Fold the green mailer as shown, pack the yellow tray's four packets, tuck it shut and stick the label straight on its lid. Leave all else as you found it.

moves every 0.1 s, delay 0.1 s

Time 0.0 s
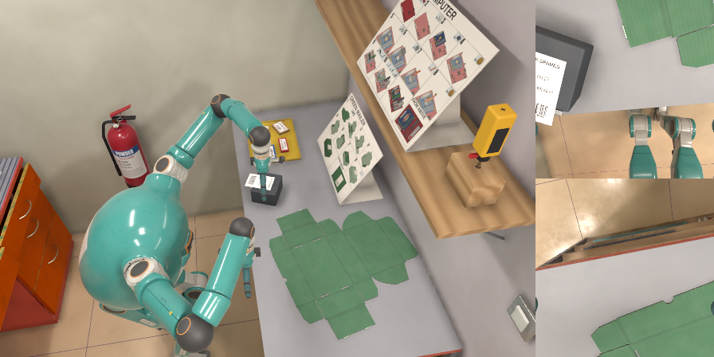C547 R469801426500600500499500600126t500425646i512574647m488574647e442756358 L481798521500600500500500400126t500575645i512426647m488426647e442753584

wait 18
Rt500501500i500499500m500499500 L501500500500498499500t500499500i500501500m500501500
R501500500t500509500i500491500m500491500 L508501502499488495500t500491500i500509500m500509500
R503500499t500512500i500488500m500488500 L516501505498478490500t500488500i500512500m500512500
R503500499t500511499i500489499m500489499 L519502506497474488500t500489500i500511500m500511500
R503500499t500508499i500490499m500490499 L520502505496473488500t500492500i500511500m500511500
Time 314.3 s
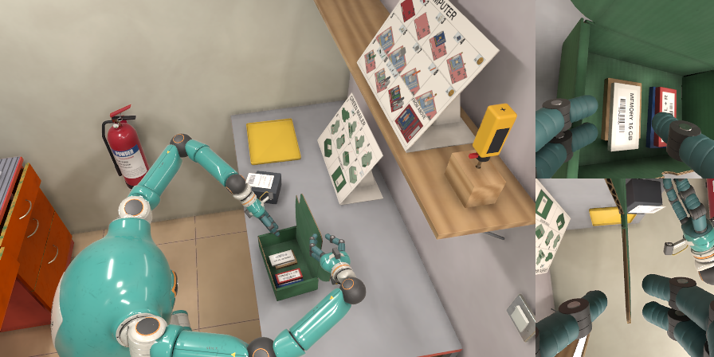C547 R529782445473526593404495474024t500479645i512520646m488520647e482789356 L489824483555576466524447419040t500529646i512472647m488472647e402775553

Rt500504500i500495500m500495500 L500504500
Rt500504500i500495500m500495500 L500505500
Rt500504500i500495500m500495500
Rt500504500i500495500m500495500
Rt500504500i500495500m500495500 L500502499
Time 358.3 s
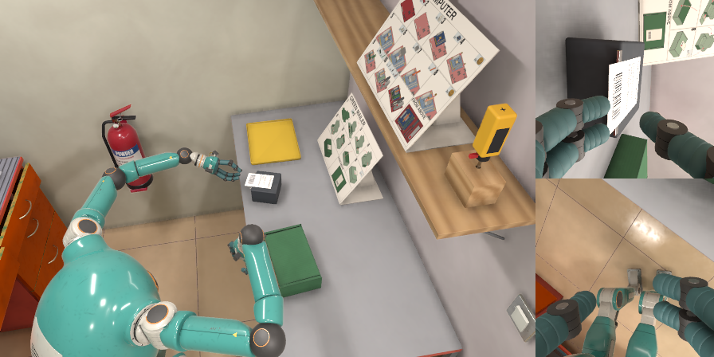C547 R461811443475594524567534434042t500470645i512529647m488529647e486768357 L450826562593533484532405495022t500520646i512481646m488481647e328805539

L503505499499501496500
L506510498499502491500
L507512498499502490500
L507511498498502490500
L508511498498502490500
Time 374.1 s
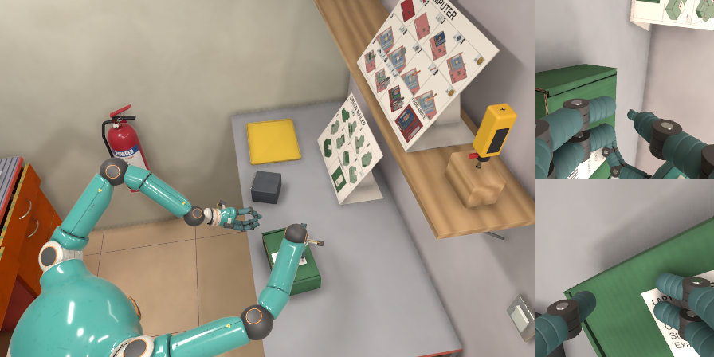C547 R515823470511587548480549415044t500470645i512533648m488530647e478781375 L473810485587544523542410511013t500515645i512485647m488486647e361745490

R497462462i500496498m500499499
R497468456
R497469456i500497499
R498477466i500498500
R498490484
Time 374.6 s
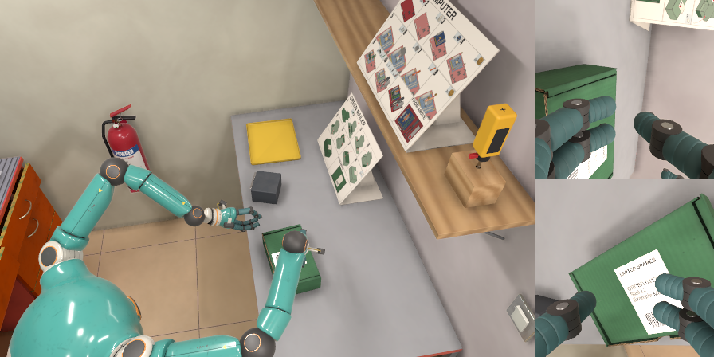C547 R513804449512586549480550416042t500470645i512530646m488529646e480771354 L473810485587544523542410511013t500515645i512485647m488486647e361745490

hold
hold
R501500501
hold
R500500500
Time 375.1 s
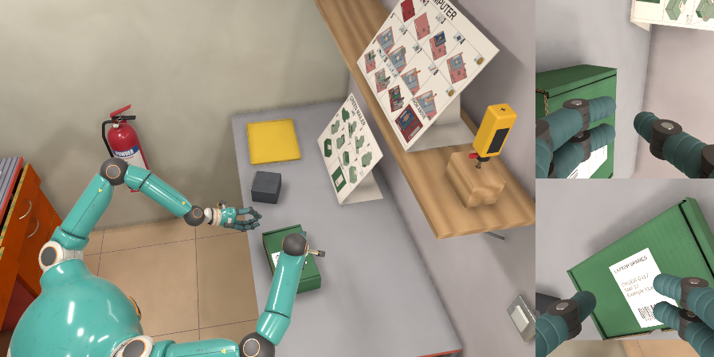C547 R513803447511587549480550416042t500470645i512529647m488529646e479770351 L473810485587544523542410511013t500515645i512485647m488486647e361745490

R495499494t500491500i500509500m500509500 L497499503t500509500i500491500m500491500
R487498483 L492497509t500517500i500483500m500482500
R481497476 L488495513t500522500i500478500m500478500e484503513
R479496474 L487494513i500484500e482504514
R479496474 L487495514e483500510
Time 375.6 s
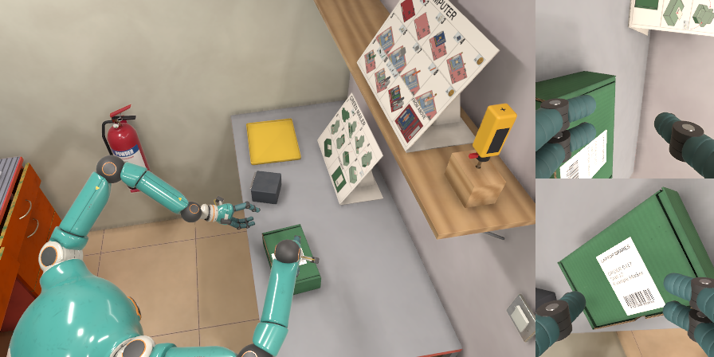C547 R507802439512587549480550416058t500462645i512537647m488537646e479769343 L470808489587544523542410511049t500534645i512468647m488468647e358745493

R480497474 L488494514e484497507
R480496474 L488494514e485497506
R480496474 L488495514e485498506
R480497475 L488495514e483499507
R480497475 L488495514e483503509
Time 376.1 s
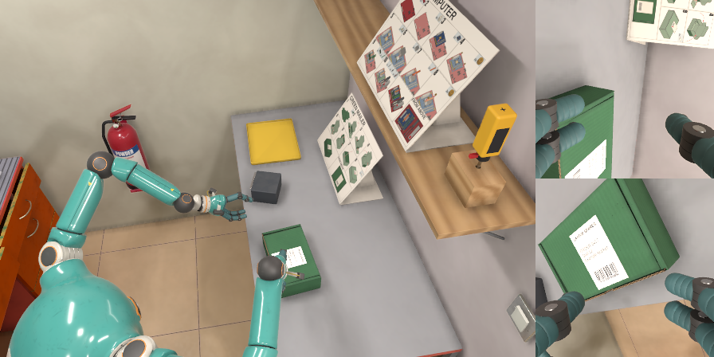C547 R495800425512587549480550416059t500461645i512538647m488537646e474767327 L463805497587544523542410511060t500539645i512462647m488462647e349744498

R484497481 L490496510e486503507
R493498491 L495499505e493502504
R499500498
hold
R500501500500500500500
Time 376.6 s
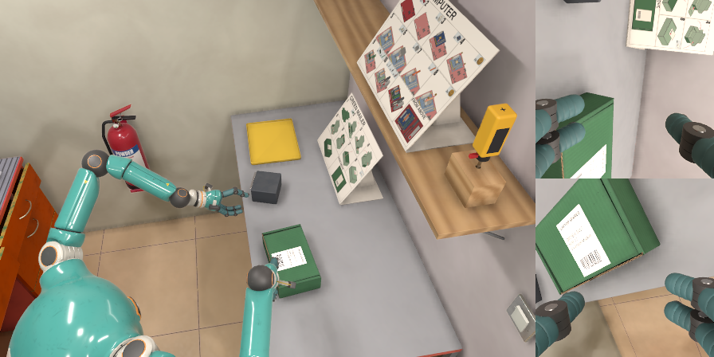C547 R489799418511587549480550416059t500461645i512538647m488537646e470765319 L460804501587544523542410511060t500539645i512462647m488462647e343745501

R500500500 L500499500
hold
hold
R501500501 L500499500
hold
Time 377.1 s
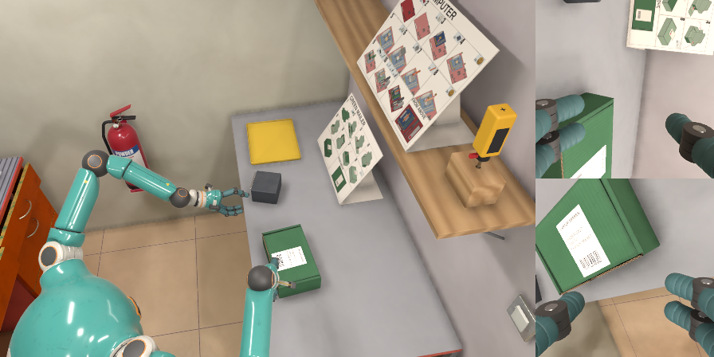C547 R489799418511587549480550416059t500461645i512538647m488537646e470765318 L460803501587544523542410511060t500539645i512462647m488462647e343745501

hold
hold
hold
hold
hold
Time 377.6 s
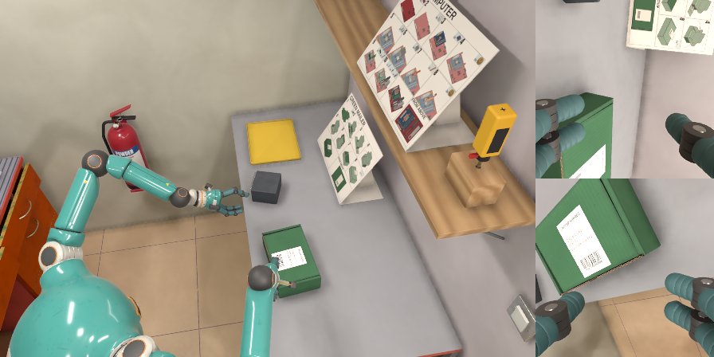C547 R490799418511587549480550416059t500461645i512538647m488537646e470765319 L460803501587544523542410511060t500539645i512462647m488462647e343745501

hold
hold
hold
hold
hold
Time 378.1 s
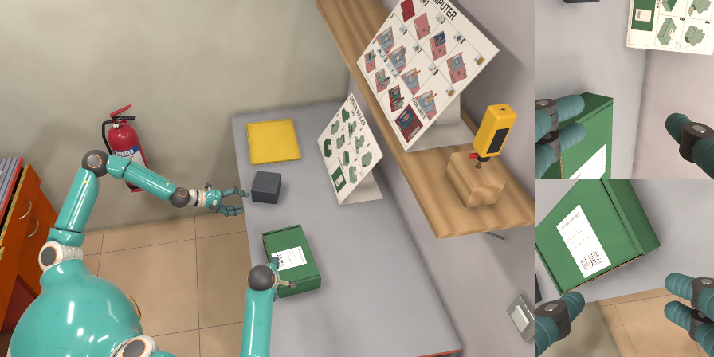C547 R490799418511587549480550416059t500461645i512538647m488537646e470765319 L460803501587544523542410511060t500539645i512462647m488462647e343745501

done
